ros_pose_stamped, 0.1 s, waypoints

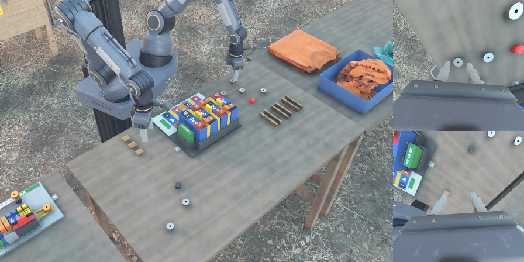R 371 -365 216, 1 0 -100, 34 -94 0, 57. L 417 282 52, -1 0 -100, 68 -73 0, 40. Base. Camera 992 -1107 1213, -34 60 -72, 87 49 0
right_pose: {position: {x: 0.3707, y: -0.3652, z: 0.2162}, orientation: {x: -0.985, y: -0.171, z: -0.004, w: 0.001}}
right_gripper: {position: 0.0569}
left_pose: {position: {x: 0.4174, y: 0.2815, z: 0.0518}, orientation: {x: -0.931, y: -0.365, z: 0.003, w: 0.000}}
left_gripper: {position: 0.0402}
base: {forward: 0.0000, left: 0.0000, turn_left: 0.000}

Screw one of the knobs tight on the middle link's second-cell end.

right_pose: {position: {x: 0.3705, y: -0.3657, z: 0.2157}, orientation: {x: -0.985, y: -0.175, z: -0.002, w: 0.001}}
left_pose: {position: {x: 0.4174, y: 0.2811, z: 0.0482}, orientation: {x: -0.931, y: -0.364, z: 0.002, w: 0.000}}
left_gripper: {position: 0.0432}
